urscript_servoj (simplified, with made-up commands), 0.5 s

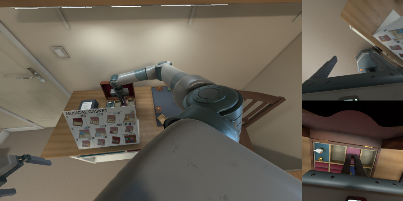R joints 60 42 -82 82 -111 76 -94, 633 -311 43, -1 -1 -100, -70 -71 1, 13. L joints 114 -23 147 115 85 40 102, 529 288 190, 0 0 -100, 0 -100 0, 128. Torso joints 852. Base. Head -50 52. Camera 105 -59 770, 39 -47 -79, -77 -64 0
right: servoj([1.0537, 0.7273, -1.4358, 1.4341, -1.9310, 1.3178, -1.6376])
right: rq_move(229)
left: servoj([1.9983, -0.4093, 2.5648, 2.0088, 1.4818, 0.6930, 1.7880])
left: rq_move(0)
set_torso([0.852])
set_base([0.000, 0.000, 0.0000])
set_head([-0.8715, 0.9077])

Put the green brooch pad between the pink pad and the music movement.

right: servoj([1.0649, 0.7370, -1.4318, 1.4555, -1.9237, 1.3341, -1.6300])
right: rq_move(199)
set_base([0.000, 0.000, 0.0001])
